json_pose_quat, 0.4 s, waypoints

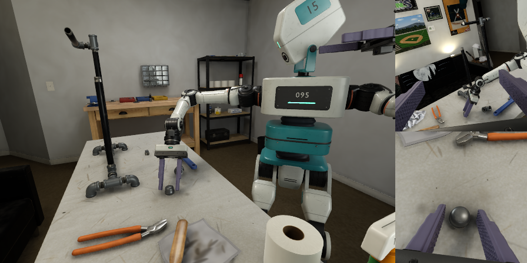R 501 -442 24, 54 19 -82, 34 -94 0, 54. L 267 64 521, 28 -96 -7, -96 -28 -9, 128. Camera 1054 -62 424, -88 -40 -26, -41 91 -2
{"right": {"position": [0.501, -0.442, 0.024], "rotation": [0.051, -0.940, -0.162, -0.295], "gripper": 0.054}, "left": {"position": [0.267, 0.064, 0.521], "rotation": [0.382, 0.565, -0.464, 0.565], "gripper": 0.128}}

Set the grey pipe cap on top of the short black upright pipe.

{"right": {"position": [0.502, -0.441, 0.018], "gripper": 0.014}}
